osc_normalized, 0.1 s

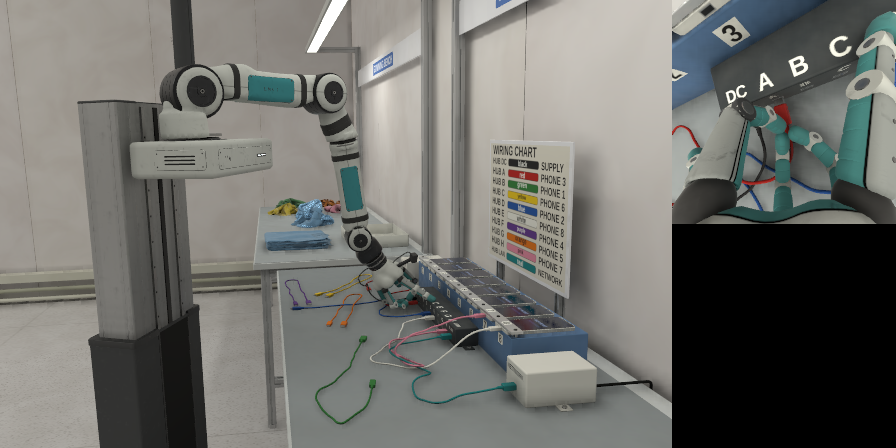R 481 430 868, 51 29 -81, -65 -49 -58, 7, tips 0 -10 132, 110 -36 132, 8 10 133, -8 8 133, -111 -36 131. Base. Camera 730 -1177 1366, -27 95 -16, 96 27 -3

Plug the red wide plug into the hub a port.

[0.002, 0.000, -0.001, 0.000, 0.000, 0.000, 0.93, 0.000, -0.008, 0.002, 0.009, 0.003, -0.009, 0.000, 0.000, 0.000, 0.000, 0.007, -0.003, -0.006, 0.000, -0.006, 0.000, 0.000, 0.000]
